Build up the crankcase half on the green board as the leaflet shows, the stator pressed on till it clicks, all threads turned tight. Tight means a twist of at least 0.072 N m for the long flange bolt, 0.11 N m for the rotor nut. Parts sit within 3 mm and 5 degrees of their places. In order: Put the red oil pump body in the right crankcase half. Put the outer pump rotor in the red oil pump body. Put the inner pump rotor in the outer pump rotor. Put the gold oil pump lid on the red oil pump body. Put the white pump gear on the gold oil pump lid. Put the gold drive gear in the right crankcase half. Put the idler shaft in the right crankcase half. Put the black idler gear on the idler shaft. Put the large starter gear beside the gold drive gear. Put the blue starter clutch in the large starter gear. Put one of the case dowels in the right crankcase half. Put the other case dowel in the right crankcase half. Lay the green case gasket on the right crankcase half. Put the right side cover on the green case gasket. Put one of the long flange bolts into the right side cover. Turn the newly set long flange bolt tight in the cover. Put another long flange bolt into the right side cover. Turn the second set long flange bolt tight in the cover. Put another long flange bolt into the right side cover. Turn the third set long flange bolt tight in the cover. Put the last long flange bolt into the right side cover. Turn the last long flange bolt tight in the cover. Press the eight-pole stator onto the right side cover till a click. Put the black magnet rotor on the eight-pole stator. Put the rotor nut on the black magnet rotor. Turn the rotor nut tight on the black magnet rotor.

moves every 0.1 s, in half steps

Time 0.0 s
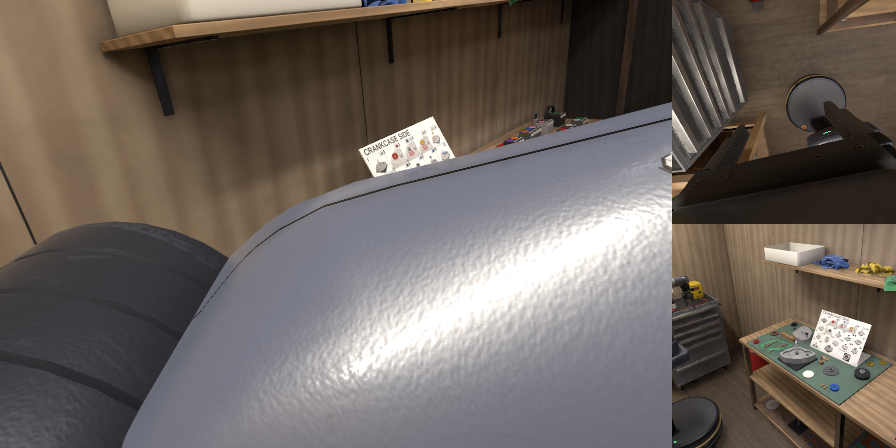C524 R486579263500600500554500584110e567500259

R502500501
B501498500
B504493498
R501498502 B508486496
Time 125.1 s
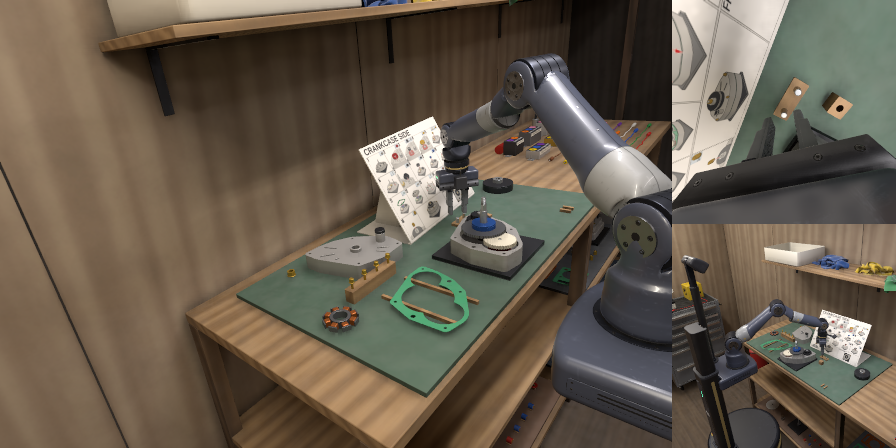C524 R572638547499600500600500506030e594539475

R500526497
R501522499
R501516499
hold
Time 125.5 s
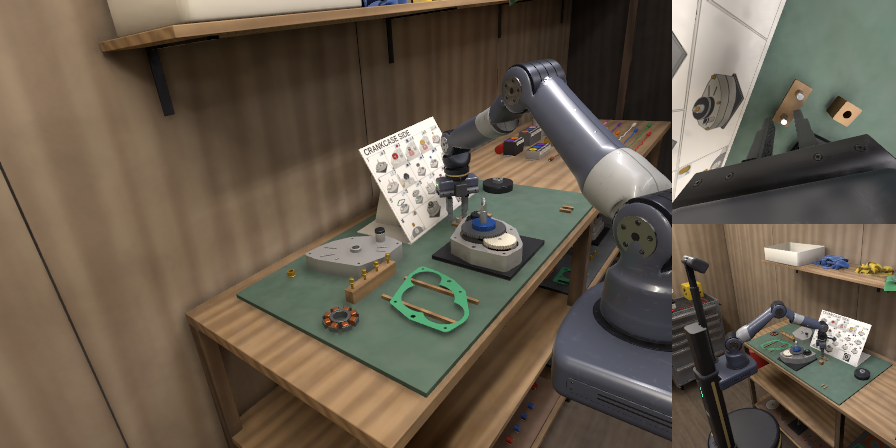C524 R572642547499600500600500506030e594542477

hold
R501498499500500500477
hold
hold
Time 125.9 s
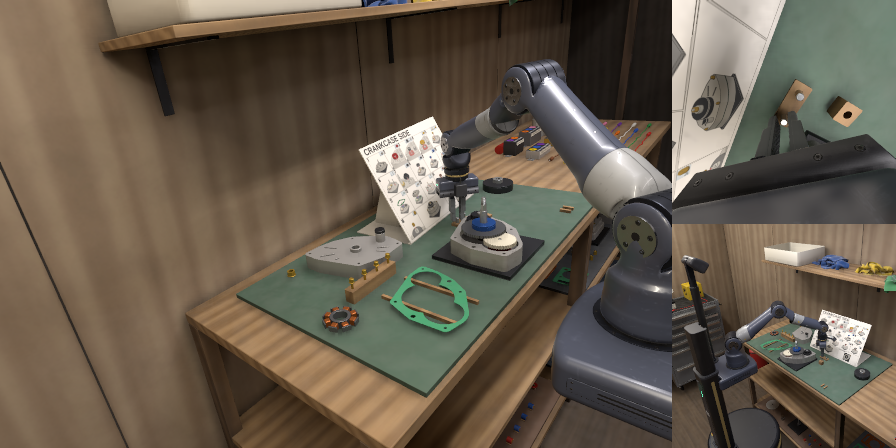C524 R572642547500600500600500506014e594542477

hold
R500500497
hold
R500500497500500500497
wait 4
R501478499
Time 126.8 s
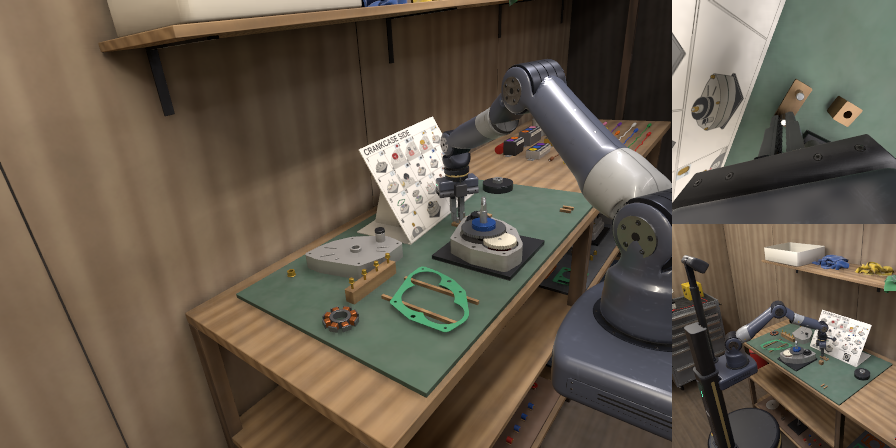C524 R572642547500600500600500506008e594542477

R500456497
R500442492
R499440484
R498438474
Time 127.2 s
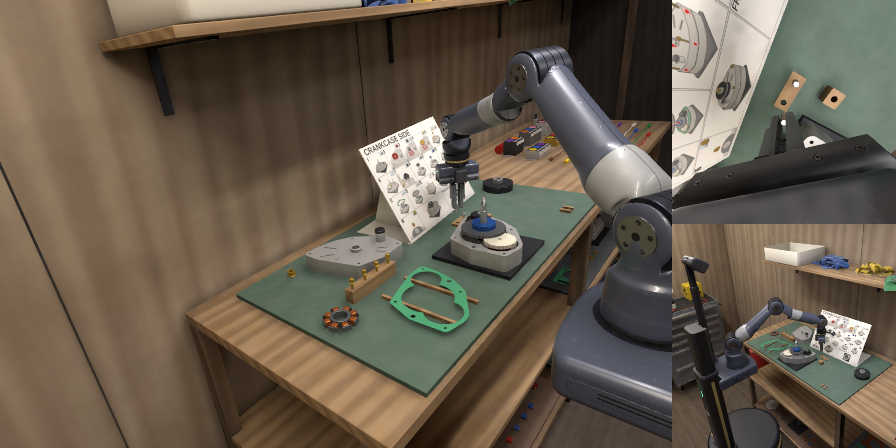C524 R571631545500600500600500506008e595536473

R497436464
R497424446
R496414428
R494412413
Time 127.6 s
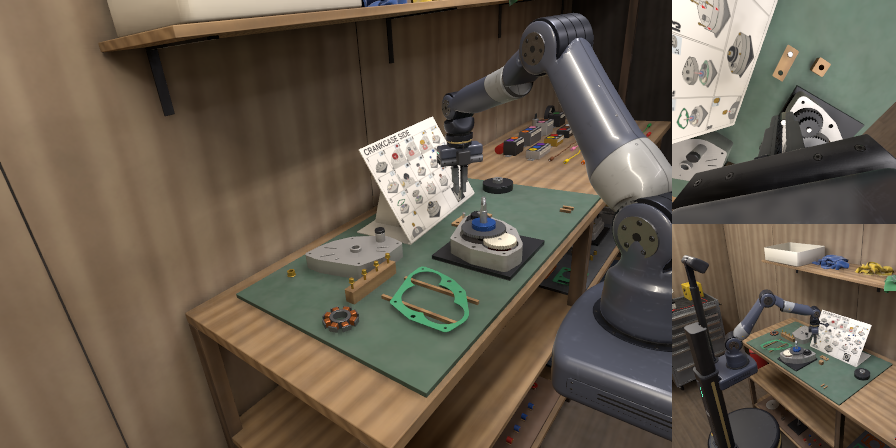C524 R570613531499600501600500506008e596522461

R493420406500502500500
R492438399
R491458392
R492482399
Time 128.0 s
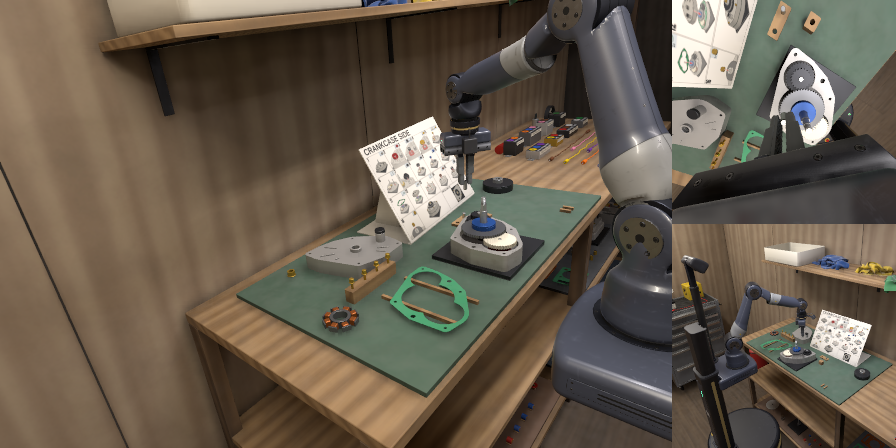C524 R569601509499600501600500505008e600508441

R494504413497502500500
R493522428
R494532435
R497540443500500500500
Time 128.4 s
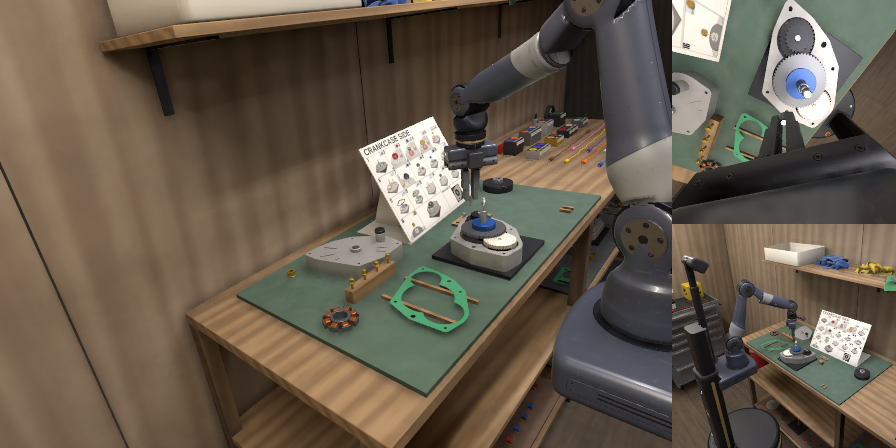C524 R567607493500600500600500504008e601504431

R498546450
R499546463
R497544476
R499546484
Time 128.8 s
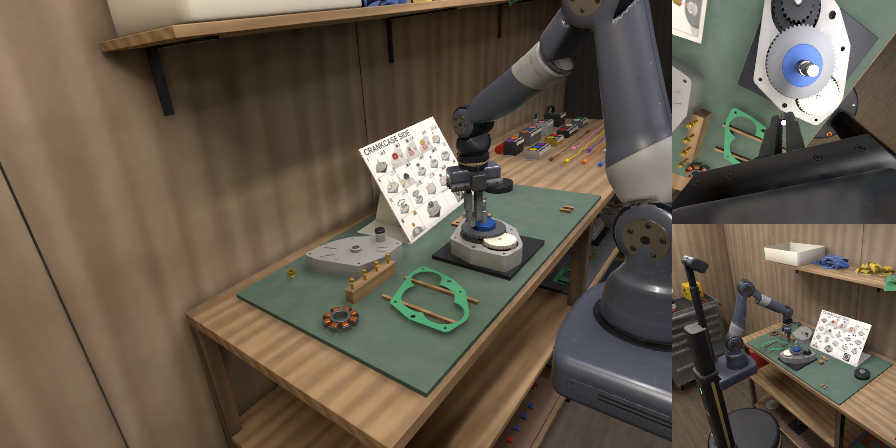C524 R567616486500600501600500504008e600504430

R501546489
R500542494
R500534497
R501520499
